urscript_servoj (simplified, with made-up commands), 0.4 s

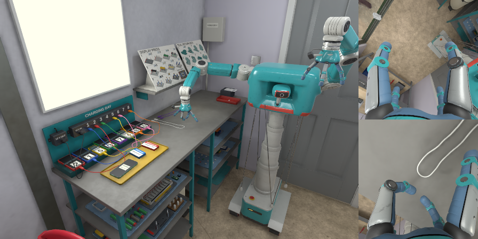R joints 65 87 -84 86 -80 67 11, 429 -546 70, 0 0 -100, -100 0 0, 16, tips 0 -15 111, 96 0 108, 0 15 111, -96 0 108. L joints 127 36 -104 31 -52 113 -69, 537 218 488, 0 -1 -100, 0 -100 1, 126, tips 0 73 123, 73 0 123, 0 -73 123, -73 0 123. Torso joints 514. Base. Camera 1652 213 741, -75 -50 -42, -55 84 -2
right: servoj([1.1264, 1.5247, -1.4734, 1.5059, -1.3910, 1.1619, 0.1869])
right: rq_move(222)
right: set_thumb([0.000, -0.015, 0.111])
right: set_index([0.096, 0.000, 0.108])
right: set_middle([0.000, 0.015, 0.111])
right: set_ring([-0.096, 0.000, 0.108])
left: servoj([2.2124, 0.6287, -1.8090, 0.5428, -0.9076, 1.9730, -1.1969])
left: rq_move(0)
left: set_thumb([0.000, 0.073, 0.123])
left: set_index([0.073, 0.000, 0.123])
left: set_middle([0.000, -0.073, 0.123])
left: set_ring([-0.073, 0.000, 0.123])
set_torso([0.514])
set_base([0.000, 0.000, 0.0000])

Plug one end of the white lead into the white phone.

right: servoj([1.0755, 1.5221, -1.4810, 1.4621, -1.3796, 1.1138, 0.1286])
right: set_index([0.097, 0.000, 0.108])
right: set_ring([-0.097, 0.000, 0.108])
left: servoj([2.2118, 0.6277, -1.8092, 0.5404, -0.9079, 1.9736, -1.1983])
set_base([0.000, 0.000, -0.0005])
